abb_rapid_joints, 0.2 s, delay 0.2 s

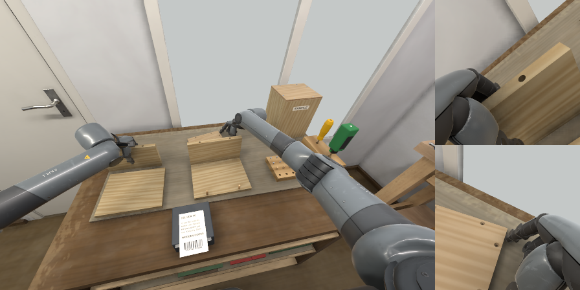R joints 56 30 -42 51 69 -48 14, 768 -149 24, -9 36 -93, 98 18 -2, 71, tips 17 -13 122, 29 106 124, 6 44 75, -13 40 66. L joints 38 67 -47 106 45 -60 52, 637 280 80, 0 0 -100, -100 -2 0, 30, tips 17 -23 124, 26 -70 125, 6 -70 125, -15 -70 121. Torso joints 635. Base. Head -8 43. Camera 133 -11 575, 73 -10 -68, -14 -99 0
T_ROB_R: MoveAbsJ [56.4,29.6,-42.4,50.8,69.4,-48.4,14.2], vmax, fine, tool0;
T_ROB_R: g_MoveTo 70.7;
T_ROB_R: Set_thumb [16.6,-12.7,121.5];
T_ROB_R: Set_index [29.0,105.5,123.7];
T_ROB_R: Set_middle [5.6,43.5,74.8];
T_ROB_R: Set_ring [-13.1,40.3,66.5];
T_ROB_L: MoveAbsJ [38.1,67.2,-47.3,106.1,44.5,-59.6,52.3], vmax, fine, tool0;
T_ROB_L: g_MoveTo 29.8;
T_ROB_L: Set_thumb [16.9,-23.5,123.8];
T_ROB_L: Set_index [25.6,-69.6,124.7];
T_ROB_L: Set_middle [5.6,-70.0,124.5];
T_ROB_L: Set_ring [-14.7,-70.5,121.1];
Set_torso [634.6];
Set_base [0.0,0.0,0.0];
Set_head [-7.8,42.9];

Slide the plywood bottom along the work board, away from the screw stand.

T_ROB_R: MoveAbsJ [57.5,34.1,-42.4,54.5,72.1,-51.3,14.8], vmax, fine, tool0;
T_ROB_R: g_MoveTo 70.4;
T_ROB_R: Set_thumb [16.4,-12.6,121.5];
T_ROB_R: Set_index [29.2,105.4,123.9];
T_ROB_R: Set_middle [5.6,44.1,74.1];
T_ROB_R: Set_ring [-13.3,40.4,66.0];
T_ROB_L: g_MoveTo 29.9;
T_ROB_L: Set_thumb [16.6,-23.9,123.6];
T_ROB_L: Set_index [25.4,-69.6,125.1];
T_ROB_L: Set_middle [5.6,-69.4,124.8];
T_ROB_L: Set_ring [-15.1,-70.6,121.2];
